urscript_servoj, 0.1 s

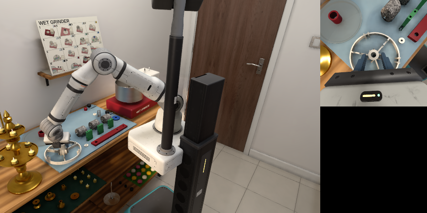R joints -68 50 96 -42 51 134, 370 465 848, 44 -29 -85, -55 -83 0, 44. Torso joints 522. Base. Camera -656 809 1611, 62 -64 -46, -69 -72 6
servoj([-1.1927, 0.8716, 1.6688, -0.7412, 0.8820, 2.3440])
rq_move(152)
set_torso([0.522])
set_base([0.000, 0.000, 0.0000])

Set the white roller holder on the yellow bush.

servoj([-1.1898, 0.8765, 1.6692, -0.7466, 0.8764, 2.3473])
set_base([0.000, 0.000, 0.0001])
